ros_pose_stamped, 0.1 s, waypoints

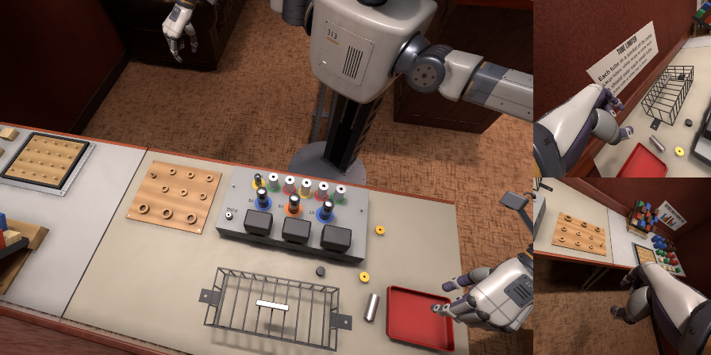R 399 -419 258, 0 0 -100, 100 0 0, 28, tips 14 17 124, 15 77 126, 7 43 75, -10 40 66, -21 39 60. L 536 518 295, 23 -24 -94, -97 2 -24, 22, tips 15 -21 124, 15 -73 126, 6 -44 74, -10 -40 66, -21 -39 60. Base. Camera 775 334 854, -32 -35 -88, -69 73 -4
right_pose: {position: {x: 0.3990, y: -0.4194, z: 0.2579}, orientation: {x: -0.708, y: -0.706, z: 0.001, w: 0.000}}
right_gripper: {position: 0.0277}
right_thumb: {thumb_x: 0.0144, thumb_y: 0.0174, thumb_z: 0.1239}
right_index: {index_x: 0.0150, index_y: 0.0768, index_z: 0.1257}
right_middle: {middle_x: 0.0065, middle_y: 0.0433, middle_z: 0.0748}
right_ring: {ring_x: -0.0098, ring_y: 0.0402, ring_z: 0.0661}
right_little: {little_x: -0.0214, little_y: 0.0387, little_z: 0.0597}
left_pose: {position: {x: 0.5361, y: 0.5184, z: 0.2951}, orientation: {x: 0.678, y: -0.715, z: 0.169, w: 0.000}}
left_gripper: {position: 0.0223}
left_thumb: {thumb_x: 0.0151, thumb_y: -0.0211, thumb_z: 0.1243}
left_index: {index_x: 0.0149, index_y: -0.0732, index_z: 0.1257}
left_middle: {middle_x: 0.0064, middle_y: -0.0436, middle_z: 0.0741}
left_ring: {ring_x: -0.0099, ring_y: -0.0402, ring_z: 0.0660}
left_little: {little_x: -0.0213, little_y: -0.0393, little_z: 0.0597}
base: {forward: 0.0000, left: 0.0000, turn_left: 0.000}

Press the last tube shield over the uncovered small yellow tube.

right_pose: {position: {x: 0.4000, y: -0.4199, z: 0.2582}, orientation: {x: -0.708, y: -0.706, z: -0.001, w: -0.001}}
right_gripper: {position: 0.0272}
right_middle: {middle_x: 0.0065, middle_y: 0.0435, middle_z: 0.0752}
right_little: {little_x: -0.0208, little_y: 0.0388, little_z: 0.0591}
left_pose: {position: {x: 0.5226, y: 0.5704, z: 0.2161}, orientation: {x: 0.621, y: -0.777, z: 0.099, w: 0.000}}
left_gripper: {position: 0.0232}
left_thumb: {thumb_x: 0.0150, thumb_y: -0.0212, thumb_z: 0.1243}
left_index: {index_x: 0.0149, index_y: -0.0728, index_z: 0.1257}
left_middle: {middle_x: 0.0064, middle_y: -0.0437, middle_z: 0.0743}
left_ring: {ring_x: -0.0099, ring_y: -0.0403, ring_z: 0.0657}
left_little: {little_x: -0.0211, little_y: -0.0393, little_z: 0.0598}
base: {forward: 0.0000, left: -0.0001, turn_left: 0.000}
